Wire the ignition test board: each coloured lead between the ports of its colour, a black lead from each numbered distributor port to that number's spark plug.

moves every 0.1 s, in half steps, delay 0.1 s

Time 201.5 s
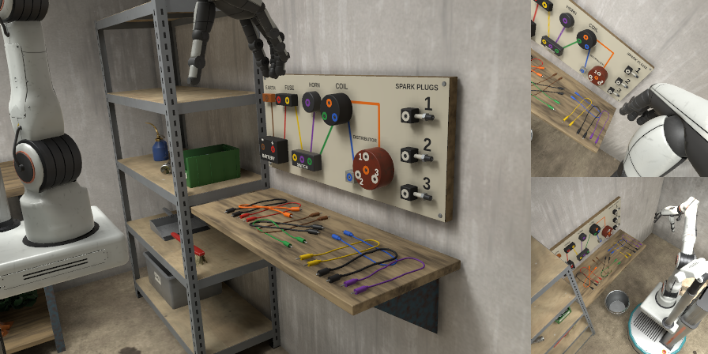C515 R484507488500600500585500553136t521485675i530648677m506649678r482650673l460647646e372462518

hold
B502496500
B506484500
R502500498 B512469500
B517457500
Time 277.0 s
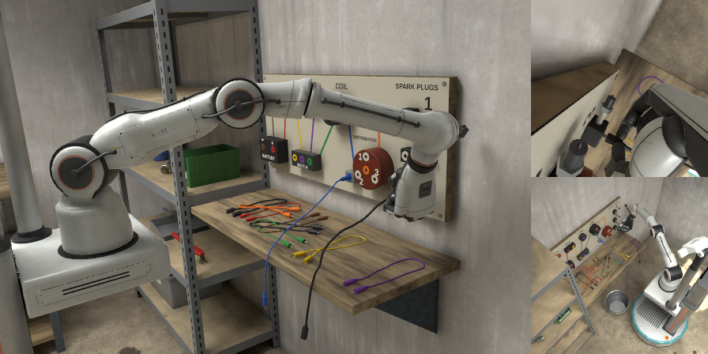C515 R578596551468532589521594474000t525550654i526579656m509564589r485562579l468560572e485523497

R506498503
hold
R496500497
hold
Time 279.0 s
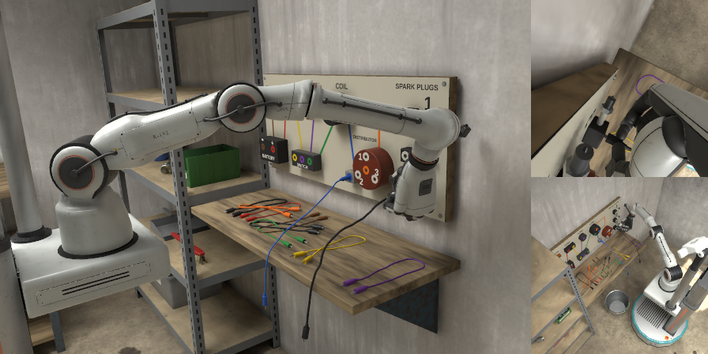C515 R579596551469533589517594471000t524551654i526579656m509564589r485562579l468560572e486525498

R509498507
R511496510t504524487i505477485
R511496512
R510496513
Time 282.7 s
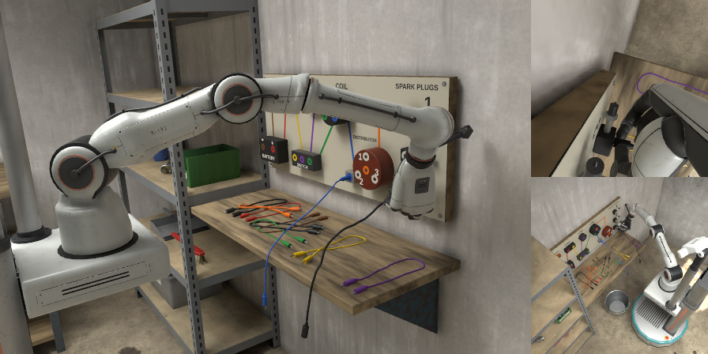C515 R583596554484534593509594467000t519551653i526580658m509564589r485562579l468560572e484521499

hold
hold
hold
hold
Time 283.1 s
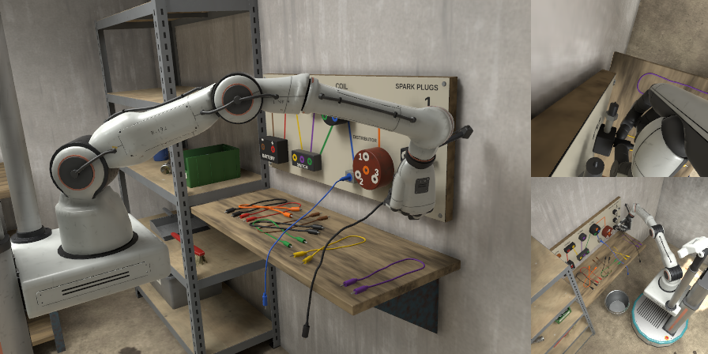C515 R583596554484534593509594467000t519551653i526580658m509564589r485562579l468560572e484520499

hold
hold
hold
hold
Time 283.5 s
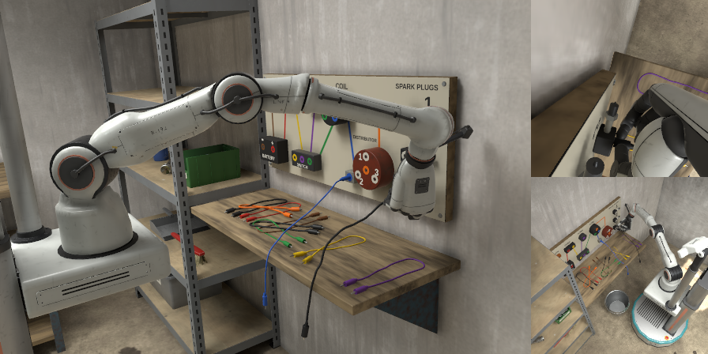C515 R583596554484534593509594467000t519551653i526580658m509564589r485562579l468560572e484520499

hold
hold
hold
R502498502t506516492i504482489
R500498500t502505498i501494497
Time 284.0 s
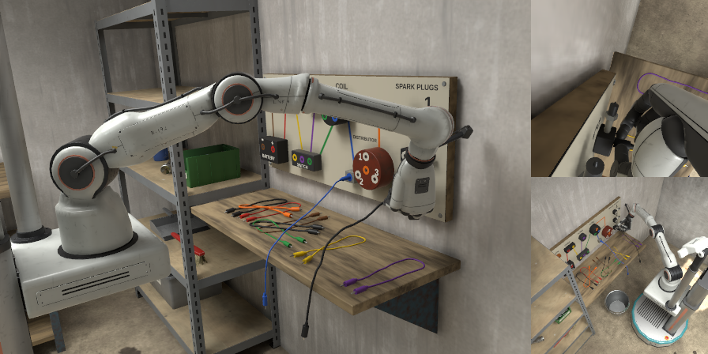C515 R583596554484534593509594467000t519551653i526580658m509564589r485562579l468560572e484520499

R500498498t500499500i500501500
R498498498t500498500
Rt500497500i500502500
Rt500497500i500502500
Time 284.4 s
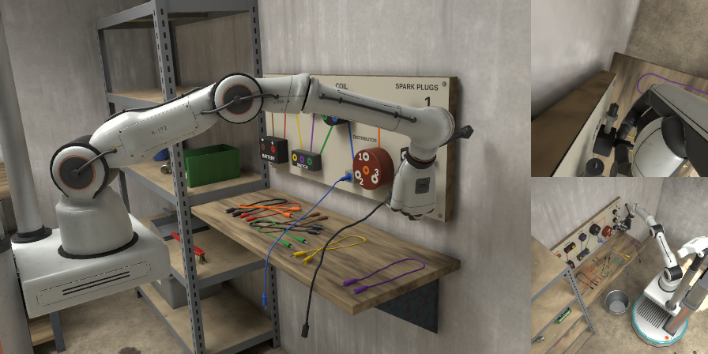C515 R583596554484534593509594467001t519550654i525581658m509564589r485562579l468560572e484520499

Rt501494500i499508499m500499503r500499502l500499502
R497498496t502489501i498514499m500498509r500497505l501497504
R491494479t503489501i498514499m500497511r500497509l501497508
R482490457t503494501i499507500m500498510r500499506l501499504
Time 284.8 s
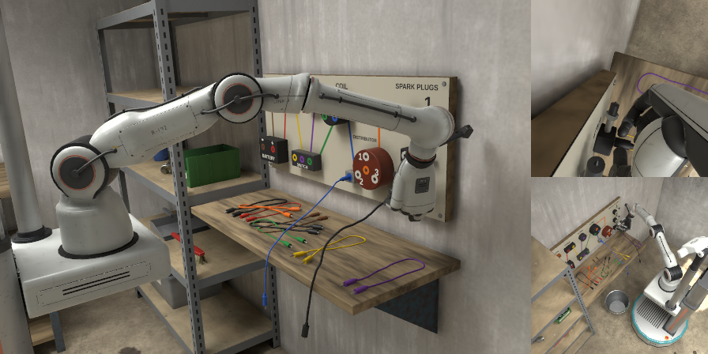C515 R583596554484534593509594467011t520544654i525589657m509563592r486560582l468558574e484520499

R468488441499504506500t503498500m499500507r500500503l501500502
R450490435500510512500i500498500m499501505r500500503l501500502
R434494437500518518500l500500504
R423500443499522524500m500500502r500500503
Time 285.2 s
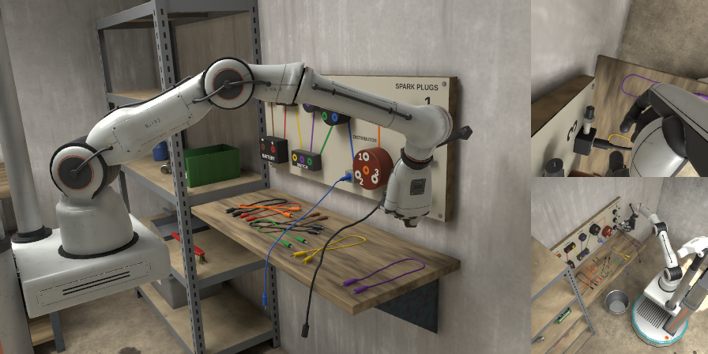C515 R577593543486533593504594467020t524537654i524596657m509562603r486559588l469557579e480510494

R414502446498524528500r500500503l500500502
R409504443498526530500l501500502
R408502445500524530500r500499502l501499501
R410502448500524530500l501499501
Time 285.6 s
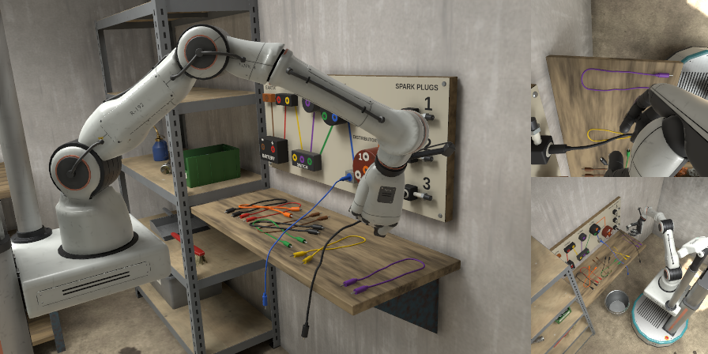C515 R560593531499532595480593468020t524537654i524596657m509561605r486559592l469557583e469495489

R412502448500524530500r500499501l501499501
R412502448500524530500r500499501
R412502448498524530500
R412502448498522530500
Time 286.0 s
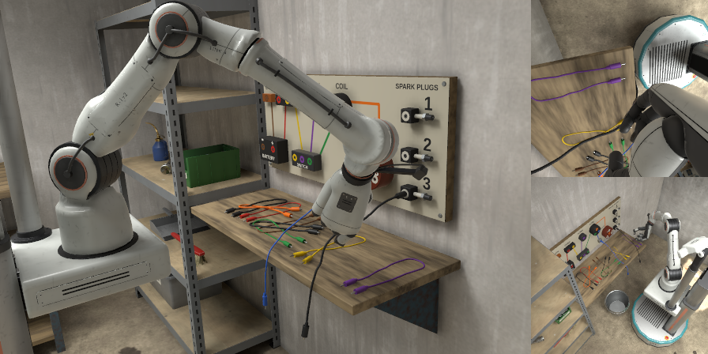C515 R541594520511533594455586475020t524537654i524596657m509561605r486557593l470555584e459485484

R410502448500522530500
R410502446500524530500
R412502448500524530500
R412504448500524532500
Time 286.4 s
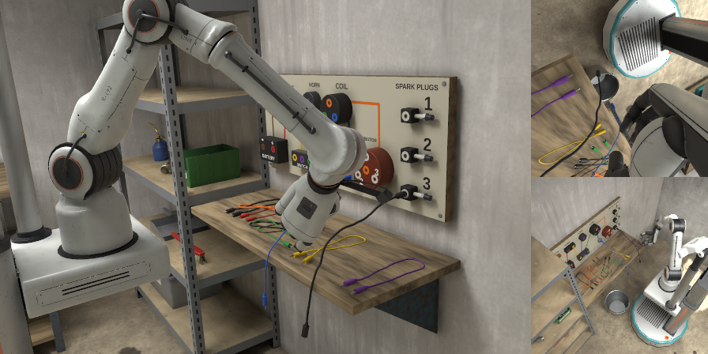C515 R523594509522537590434574485020t524537654i524595657m509561605r486557594l470555585e450479481

R420510453500526532500
R433522459500526530500
R455544474500524530500
R479564489500524530500
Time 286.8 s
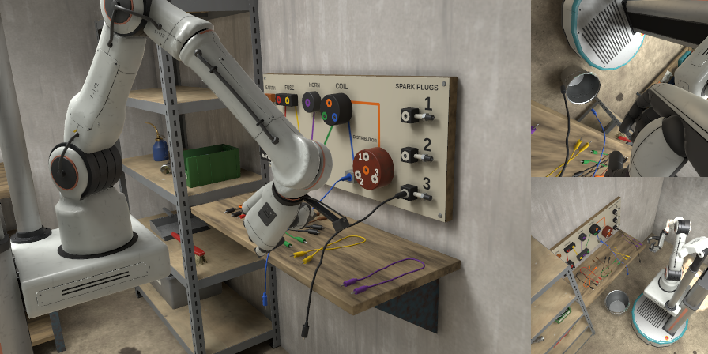C515 R505598498532544584417556502020t524537654i524595657m509561605r486557594l470555585e444476475

R500582502500526530500
R509590507500526528500
R513594510498526528500
R515596510498528528500
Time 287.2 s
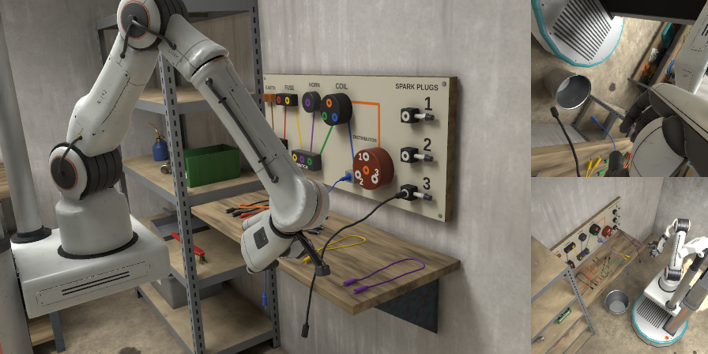C515 R505613498536551578409539517020t524537654i524595657m509561605r486557594l470555585e453484471

R517596510498528528500
R517594508499528526500
R517594512499528526500
R516592514498528528500
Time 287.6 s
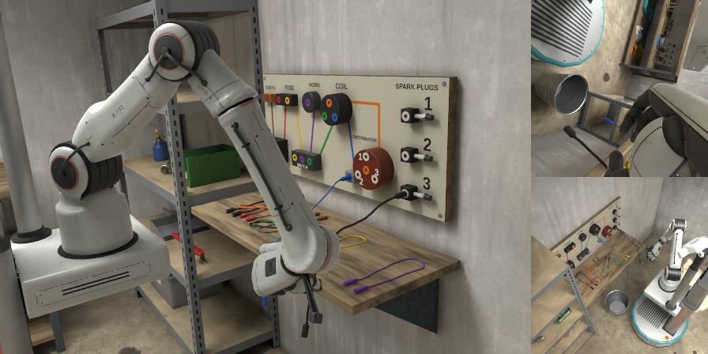C515 R509634501539559570408519535020t524537654i524595657m509561605r486557594l470555585e465498467

R519580521499526526500
R523568525497522520500
R523554527498514512500
R517540522499506504500
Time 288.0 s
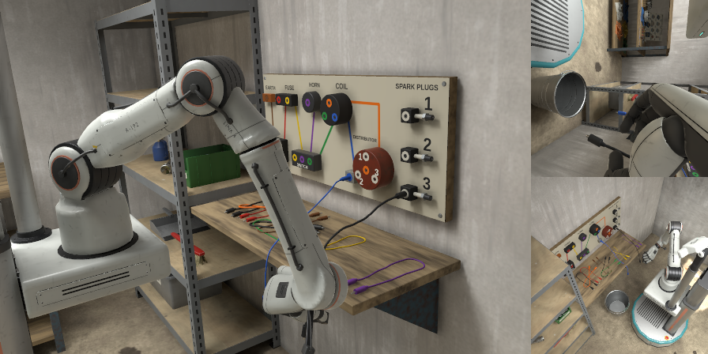C515 R513653505539568562414502552020t524537654i524595657m509561605r486557594l470555585e475513466

R511522512
hold
hold
hold
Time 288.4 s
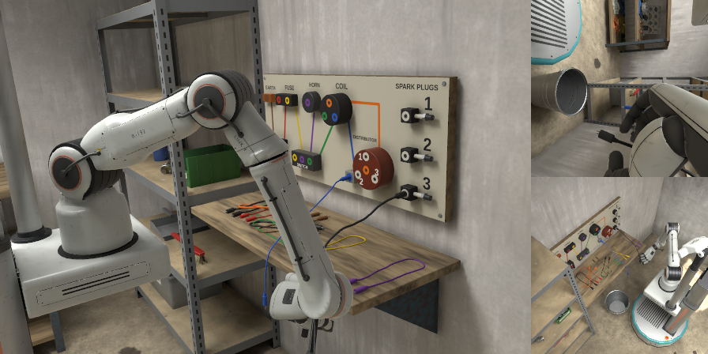C515 R516658509539569561416500554020t524537654i524595657m509561605r486557594l470555585e478518468

R496508497507504505500
R490516499515508510500
R488520502515508510500
R491520505511506508500
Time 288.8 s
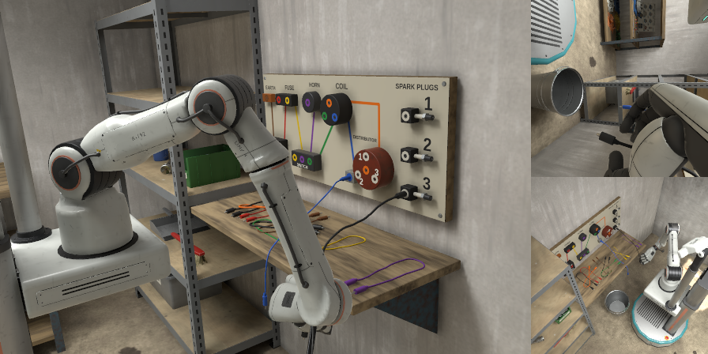C515 R515660509538567563417494556020t524537654i524595657m509561605r486557594l470555585e479521466

R499518508507502505500
R505514509
R505510509
R503506504
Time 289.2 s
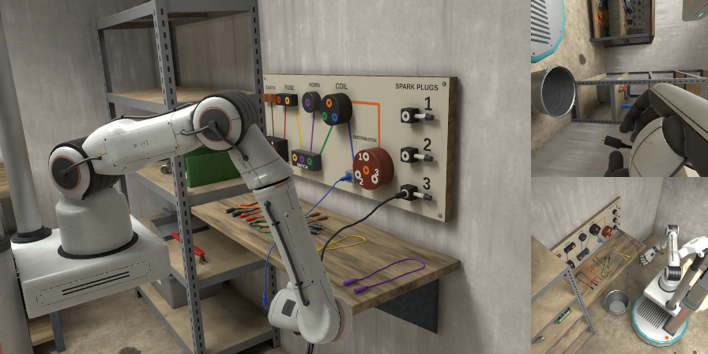C515 R514663511537565566419487557020t524537654i524595657m509561605r486557594l470555585e480528465

R502504500
hold
hold
hold
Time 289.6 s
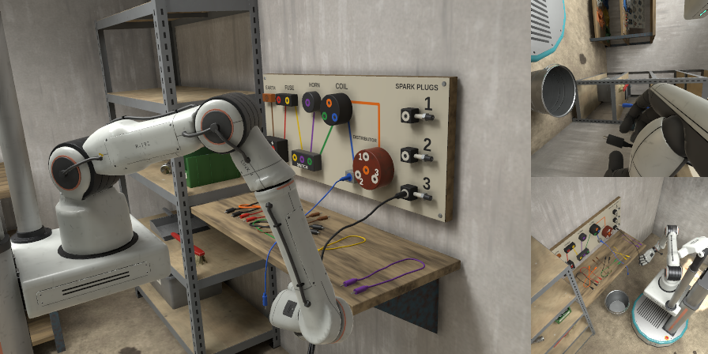C515 R515664512537565566419488557020t524537654i524595657m509561605r486557594l470555585e481529466

Rt501505501i501495500
hold
Rt500504500i500494500
Rt500502500i501494500
Ri501494500
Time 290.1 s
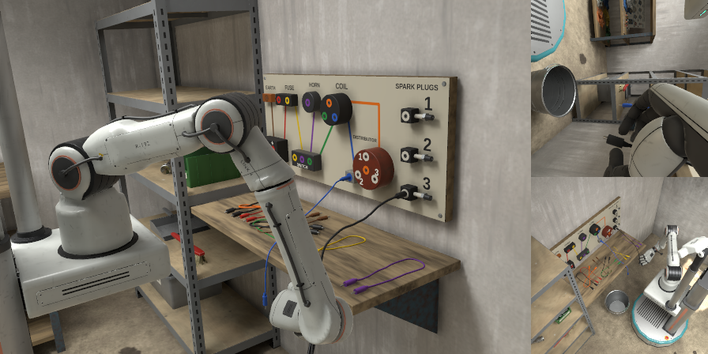C515 R515664512537565566419488557013t525542655i524590657m509561605r486557594l470555585e481528466

Rt500502500i501494500
Rt500503500i500494500
Rt500504500i500494500
Rt500504500i501494500
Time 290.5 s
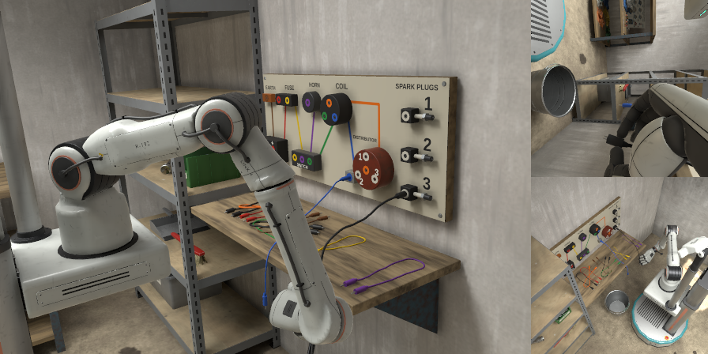C515 R515664512537565566419488557006t525545655i526583657m509561605r486557594l470555585e481528466

Rt500504499i501494499
Rt500504499i501494499
Rt501508496i501492495m500500498r500500498l500500498
Rt502516492i503485490m500500495r500500496l501500496
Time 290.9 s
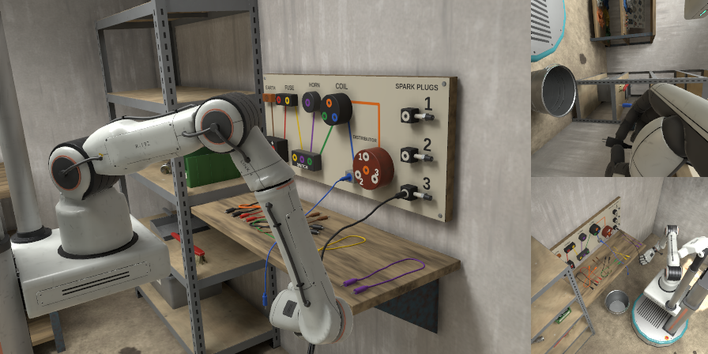C515 R515664512537565566419488557001t524548655i526579658m509561605r486557594l470555584e481528466

Rt503522488i504479485r500500496
Rt503522488m500500495r500500496l501501496
Rt503524488i504477486m500500496r500500496l501501496
Rt502522489i503479487m500500496r500501496
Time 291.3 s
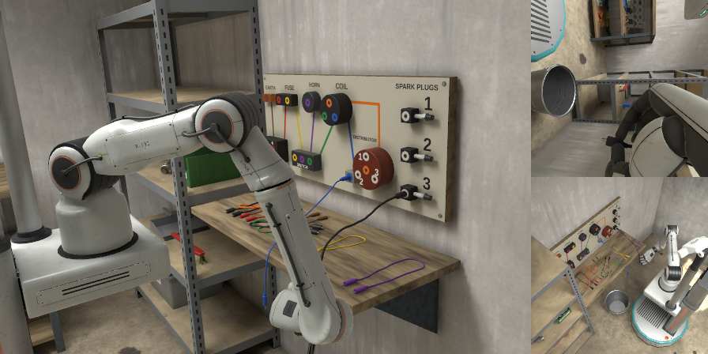C515 R515664512537565566419488557000t525549654i527578656m509562599r486557589l470556580e481528466

Rt502518492i503482490m500500496r500501496l500501497
Rt502514494i503487493m500500496r500501496l500501497
Rt501512495i502488494m500500496r500501496l500501497
Rm500500496r500501496l500501497
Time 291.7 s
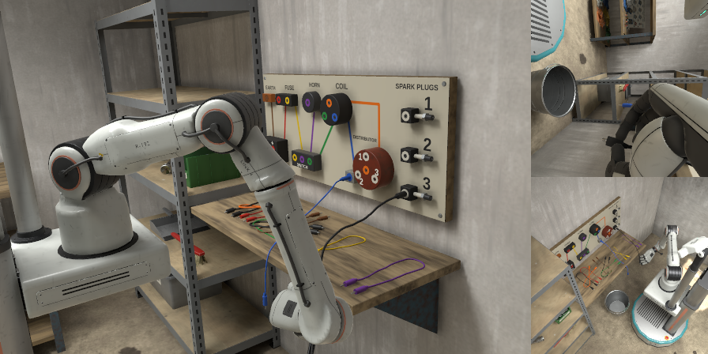C515 R515664512537565566419488557000t525549655i527578657m509562594r486558584l470557576e481528466

Rm500501496l500501497
Rt502513494i502488493r499502498l500501498
R495490495
R487472492t502514493i503487492m500502499r499502499
